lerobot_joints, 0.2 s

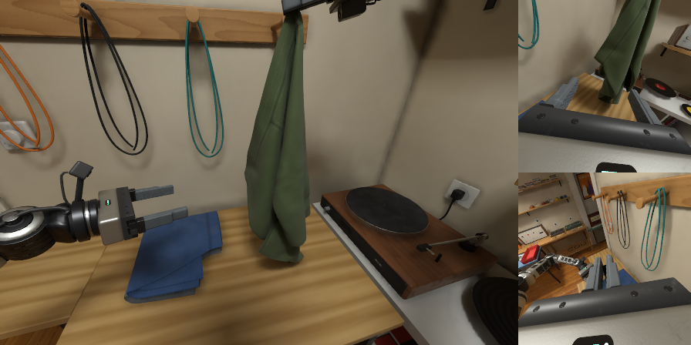R joints -30 139 43 66 12 64 -62, 519 -174 1433, 34 90 -25, 93 -35 0, 8. L joints 68 59 -76 109 -36 21 -67, 491 70 1095, 37 -92 -15, -93 -37 2, 90. Torso joints 440. Base. Head -14 29. Camera 128 -23 1341, 85 -22 -48, -25 -97 0
{"right_j1.pos": -29.6, "right_j2.pos": 139.3, "right_j3.pos": 43.0, "right_j4.pos": 66.0, "right_j5.pos": 12.1, "right_j6.pos": 64.3, "right_j7.pos": -62.4, "right_grip.pos": 7, "left_j1.pos": 68.2, "left_j2.pos": 58.6, "left_j3.pos": -75.8, "left_j4.pos": 109.0, "left_j5.pos": -35.6, "left_j6.pos": 20.6, "left_j7.pos": -66.7, "left_grip.pos": 82, "t1.pos": 440.3, "forward.pos": 0.0, "left.pos": 0.0, "turn_left.pos": 0.0, "pan.pos": -14.3, "tilt.pos": 28.6}

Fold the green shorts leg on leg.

{"right_j1.pos": -30.2, "right_j2.pos": 138.5, "right_j3.pos": 44.3, "right_j4.pos": 66.4, "right_j5.pos": 13.1, "right_j6.pos": 66.2, "right_j7.pos": -63.5, "right_grip.pos": 4, "left_j1.pos": 61.8, "left_j2.pos": 56.0, "left_j3.pos": -69.7, "left_j4.pos": 105.2, "left_j5.pos": -30.2, "left_j6.pos": 27.0, "left_j7.pos": -72.4, "left_grip.pos": 79, "t1.pos": 440.4, "forward.pos": 0.0, "left.pos": 0.0, "turn_left.pos": 0.0, "pan.pos": -14.3, "tilt.pos": 28.6}
